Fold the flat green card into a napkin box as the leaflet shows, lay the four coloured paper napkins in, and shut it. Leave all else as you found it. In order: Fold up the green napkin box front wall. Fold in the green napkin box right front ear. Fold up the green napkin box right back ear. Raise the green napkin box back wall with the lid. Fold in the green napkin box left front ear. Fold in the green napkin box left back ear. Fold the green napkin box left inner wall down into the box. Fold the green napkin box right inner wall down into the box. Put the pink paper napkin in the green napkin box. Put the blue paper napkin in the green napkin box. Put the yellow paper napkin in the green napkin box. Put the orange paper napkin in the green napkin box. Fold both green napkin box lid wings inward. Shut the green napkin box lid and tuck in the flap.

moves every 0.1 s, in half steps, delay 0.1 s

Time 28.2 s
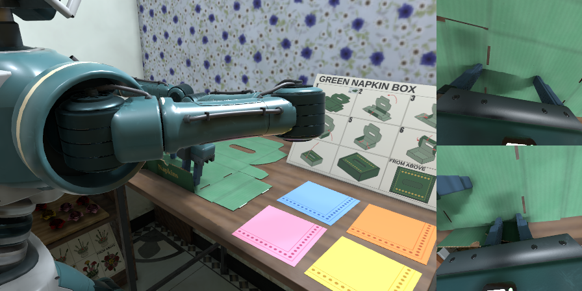C521 R478600439488599512571517432029e531535374 L471605475500600500571500429110e401544501

hold
R501502502e500496500
R524500507e505490488
R555498509
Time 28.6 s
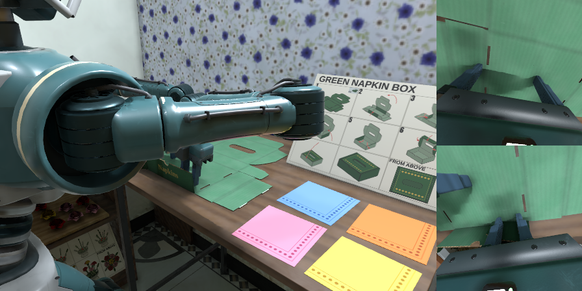C521 R478600439489599512571517432029e531534374 L471605475500600500571500429110e401544501

R577494499
R581492486498500501540
R581494472497500499500
R578494472495500496500
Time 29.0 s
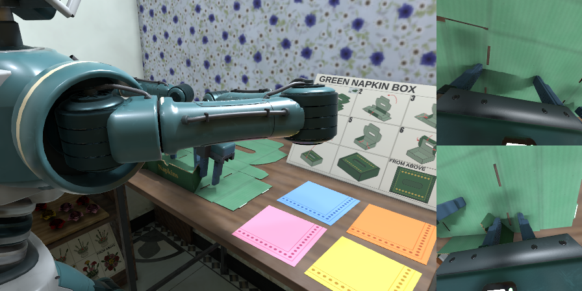C521 R494598437488599512571517432040e533533366 L471605475500600500571500429110e401544501

R576492506494500494500
R578488547494500494500
R579488566493500495500e490490553
R580488568493500495500e486488562
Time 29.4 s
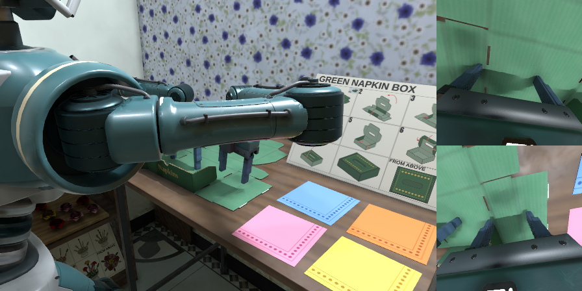C521 R510595440491599509572512431069e534532363 L471605475500600500571500429110e401544501

R577488567494500494500e482490564
R571492564494500494516e480494559
R545508553
R513526536
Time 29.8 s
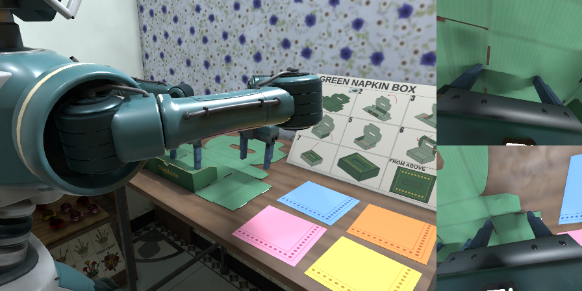C521 R525592454495600505572507431077e530530376 L471605475500600500571500429110e401544501

R499526519
hold
hold
hold
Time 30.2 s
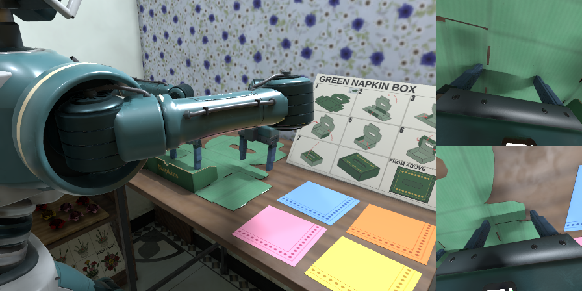C521 R525595457495600504572506431085e528532381 L471605475500600500571500429110e401544501

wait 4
R502504504
hold
hold
hold
R504522503
R505540504
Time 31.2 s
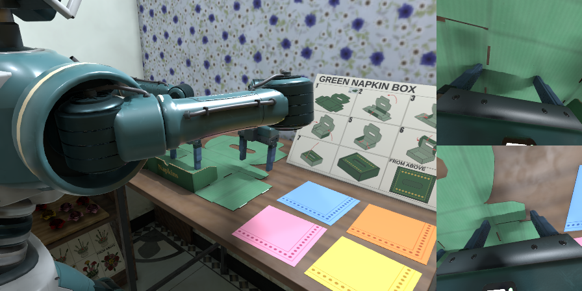C521 R525596457495600505572507431085e528532381 L471605475500600500571500429110e401544501

R504544503
R502534504
R502522504
hold
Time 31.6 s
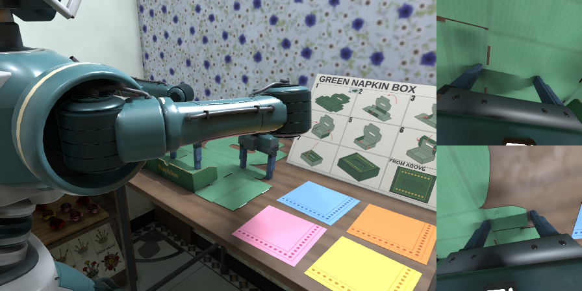C521 R525603457495600504572506431086e528536381 L471605475500600500571500429110e401544501

hold
R498510508501500502500
R492508511
R490506515
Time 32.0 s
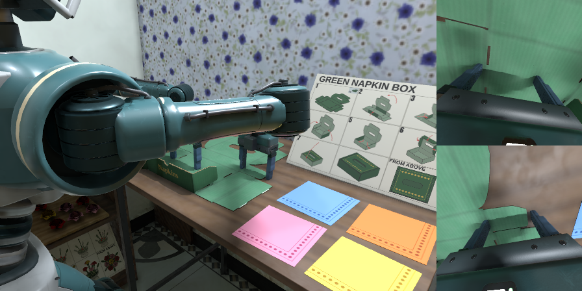C521 R525603458497600503572505430087e528536382 L471605475500600500571500429110e401544501

R488506516
hold
R495502507
R495500507
R495496507
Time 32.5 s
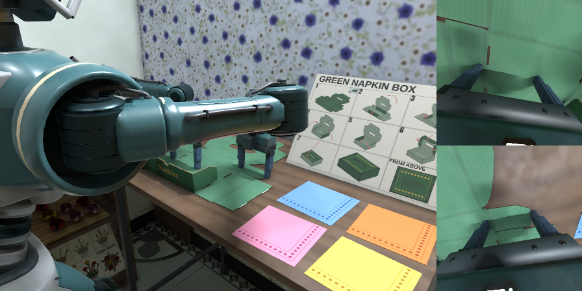C521 R524603459497600503572505430087e527536383 L471605475500600500571500429110e401544501

R495494507
R495492507
R495490507
R495488507
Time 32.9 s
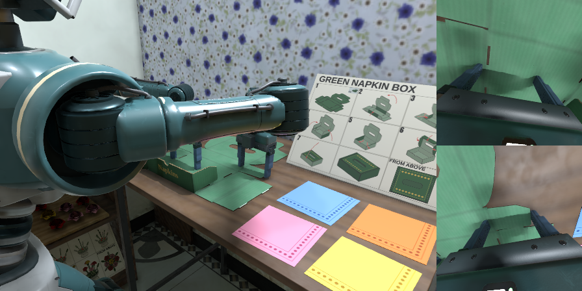C521 R524601459496600504572505431087e527536383 L471605475500600500571500429110e401544501

R496488509
R494490510
R494490510
R494490510
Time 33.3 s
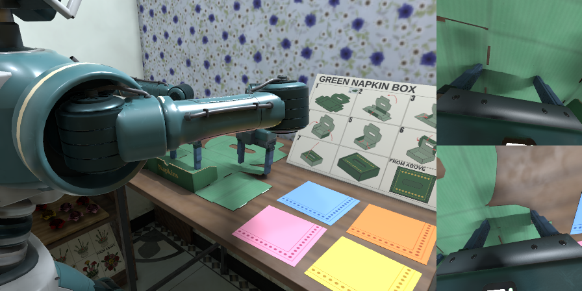C521 R524599459496600504572505430087e527534383 L471605475500600500571500429110e401544501

R494488510
R492488511
hold
hold
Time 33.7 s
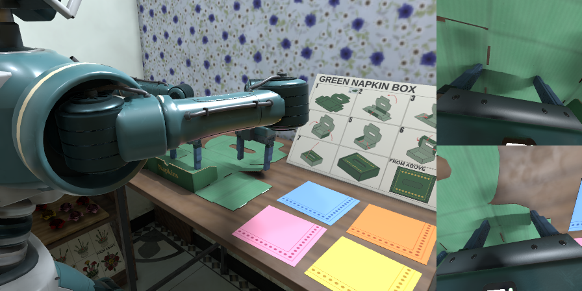C521 R523596460496600504572505430087e527533383 L471605475500600500571500429110e401544501

hold
R504508500
R511516492
R513526491e506504490
R511530494
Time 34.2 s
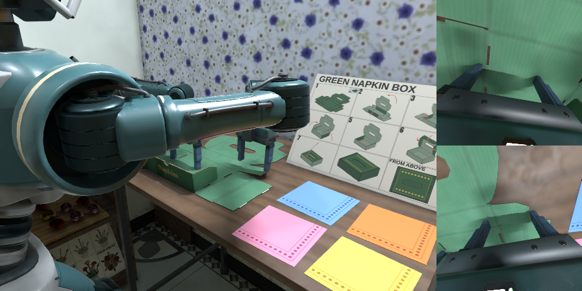C521 R524597459496600504572506431085e528534382 L471605475500600500571500429110e401544501

R504528500
R501524502
R498514508
R494506510
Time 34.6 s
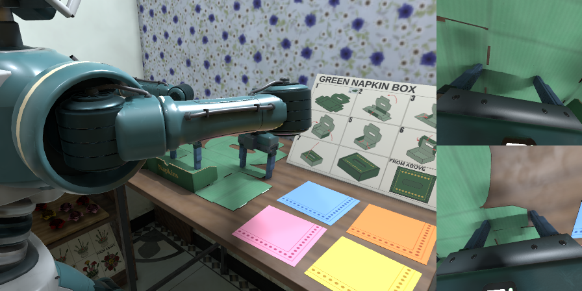C521 R525602458495600504572506431085e528536382 L471605475500600500571500429110e401544501

R494502510
R496496509
R496486509
R496476509
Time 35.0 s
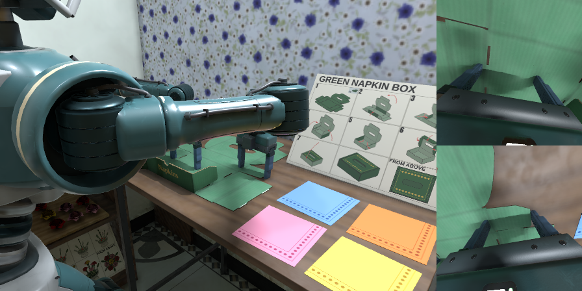C521 R524602459496600504572506431086e527536383 L471605475500600500571500429110e401544501

R493468513
R490464515
R485462519
R481462524505500504487
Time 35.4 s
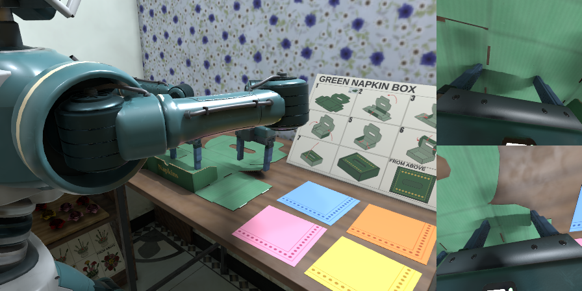C521 R523596460496600504572506430086e527533384 L471605475500600500571500429110e401544501

R479464528509500509500
R477470529511498512476
R476478527512498514500
R476482527515500515480e503498496
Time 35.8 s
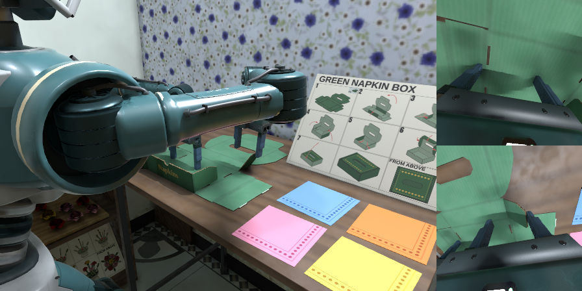C521 R519587464492599508572512431066e526530385 L471605475500600500571500429110e401544501

R475490529516500516500e502502499
R474498532516500516482
R472508533517500518500
R470516532517500518500
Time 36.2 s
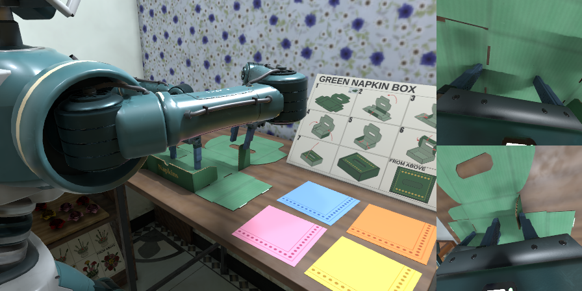C521 R513584470481596519570527433037e527531385 L471605475500600500571500429110e401544501

R470526532513500516500
R469536535511500512500
R473544530507500508500
R479546525505500504500
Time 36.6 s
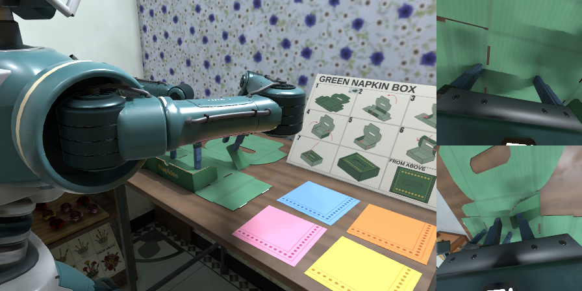C521 R507587475471592528566540437033e526538386 L471605475500600500571500429110e401544501

R486544517
R492542511
R497530506
R500518504
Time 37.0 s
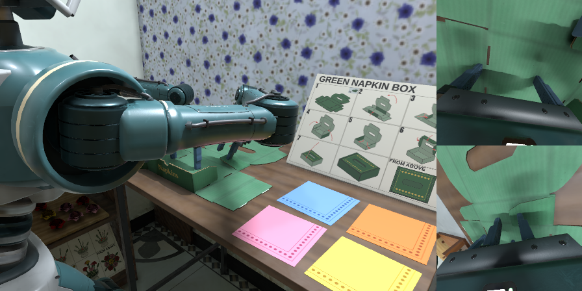C521 R502597480469590531565544438033e524543388 L471605475500600500571500429110e401544501

hold
R501512502
R509490495496500497500e504480500
R517464486492500493500
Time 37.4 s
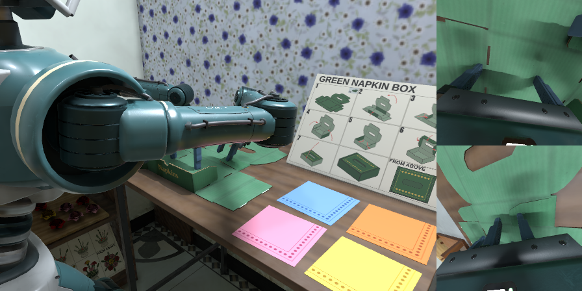C521 R502597480469590530565543438033e524543389 L471605475500600500571500429110e401544501

R532446476486500487500
R539448467480500484500
R545466466475500484500
R547484470470498487500
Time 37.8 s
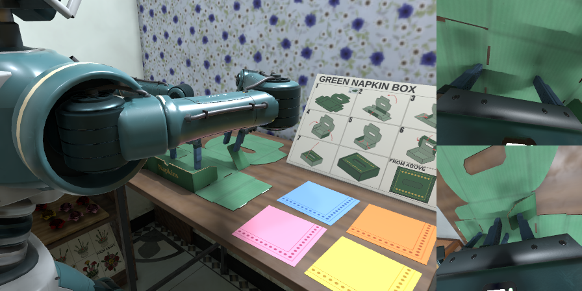C521 R509587474479596520569529434033e525534388 L471605475500600500571500429110e401544501

R547498477466496491500
R542504482466498496500
R534516486474498498500
R523524492484498500466
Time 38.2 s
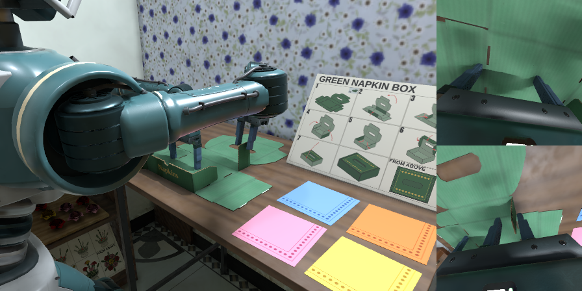C521 R517586469484599499571511431033e520531395 L471605475500600500571500429110e401544501

R512528496491498500500
R504524500496500500500
R502516504
hold
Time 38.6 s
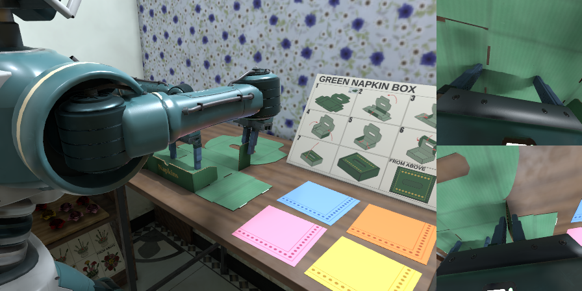C521 R519591467484598491572505431008e518533398 L471605475500600500571500429110e401544501

hold
hold
R498500496507500492500
R491496491516500482500e534474454
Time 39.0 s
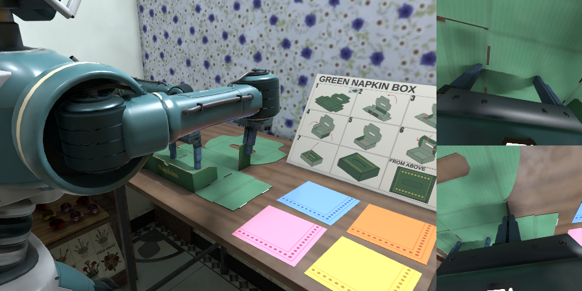C521 R519591467485598492572505431002e517533399 L471605475500600500571500429110e401544501

R485492485519500476500
R480492479518500474500
R471494472518500474500
R461498466515502478500
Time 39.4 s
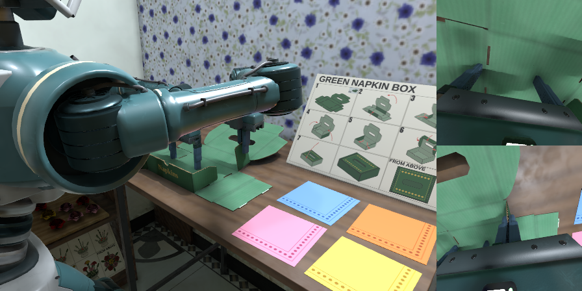C521 R516589464505599509572502431002e525528388 L471605475500600500570500429110e401544501

R451506460506506485500 L496532509
R443518458496512493500
R442532463493522499500e493496513
R444542471494530506500
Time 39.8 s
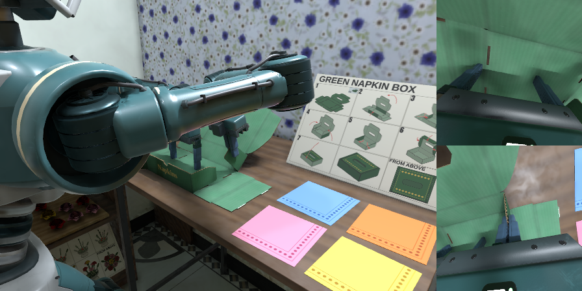C521 R508589457521597514567497426002e527524382 L471605475500600500570500428110e401544501

R454546482499530512500
R465548490503526514500
R478546496502516512500
R489546501501508511500
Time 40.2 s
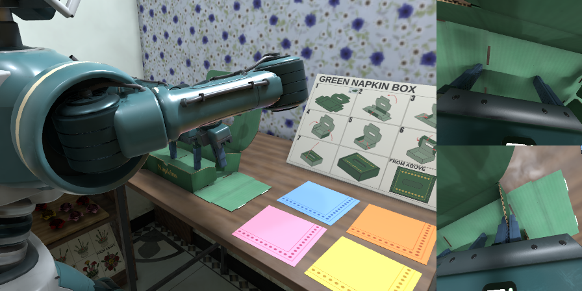C521 R500595453522597511551498414003e526525385 L471605475500600500570500428110e401544501

R497534504
hold
hold
R504520503 L491504509506496506460
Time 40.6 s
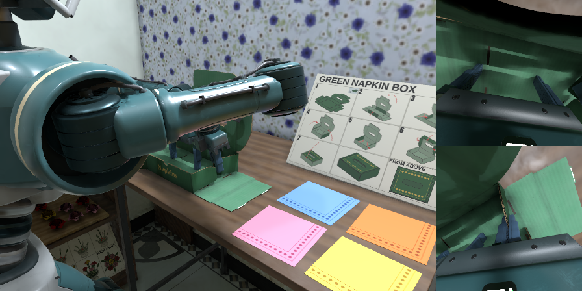C521 R498598452520597511549500413002e526527385 L471605475500600500570500428110e401544501

R502522499 L483476514506496506460
R501520497 L460446522504498503460
L442428522500500500460
L422438508500500500460e425466520
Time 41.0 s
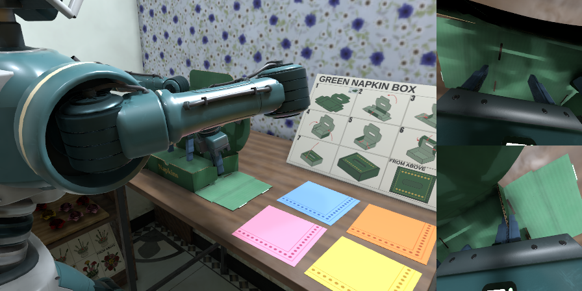C521 R499599453520597512550501413002e526528384 L465597478499600502571502429081e397541502

L411448491497500499460e422468515
L406460478497500499463
L406470469497500499500
L406486460
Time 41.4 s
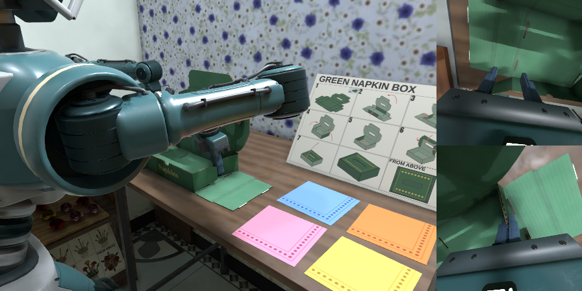C521 R498600453519597512550501413002e527528384 L449587476500600501570501429050e380535506

L409504454
L423526458
L440542469
L467554493
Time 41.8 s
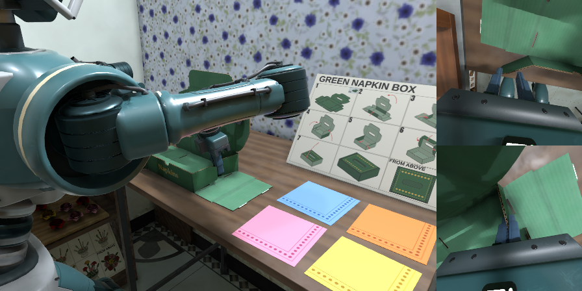C521 R498600453519597512550501413002e527528384 L430587468501600501570500429031e365536505

L493554520
L513536550e485506497
L529514566
L547502566498500496500
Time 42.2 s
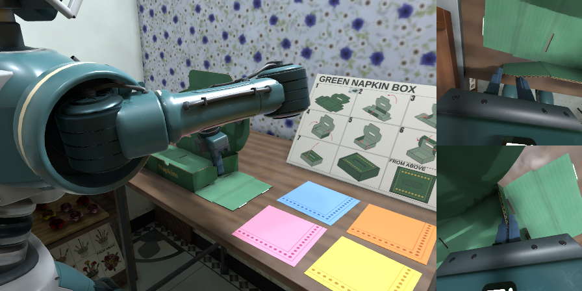C521 R498600453519597512550501413002e527528384 L427597471500600500570500429031e360539504

L563504553494500494500
L575508530491500491500
L583510505489500488500
L579510478489500488500
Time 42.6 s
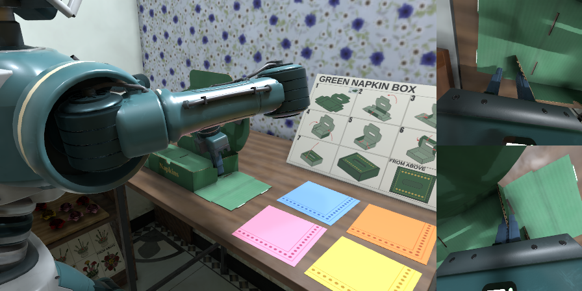C521 R498600453519597512550501413002e527528384 L441598482505600495570493429031e365540505

L569510456489500488500e553512501
L549510439493500490500e547506499
L527508433e536510499
L508506434499500498500e530508497
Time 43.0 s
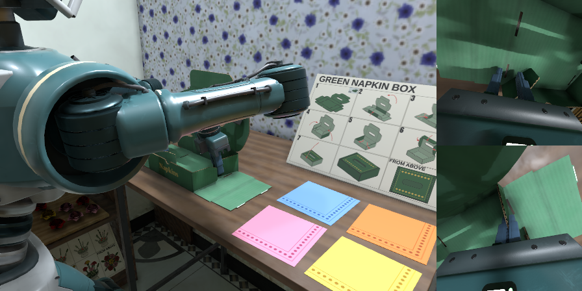C521 R498600453519597512550501413002e527528384 L453600474511599488569484430031e376543505

L496504443e521504498
L495502466e511504499
hold
L500502500
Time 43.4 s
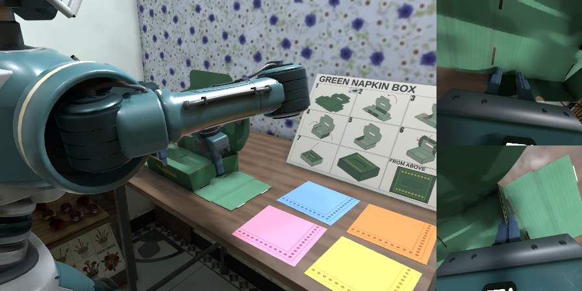C521 R498600453519597512550501413002e527528384 L454601462512599488569483430031e381544505

L500502504
L504500528
L506498553
L495496571
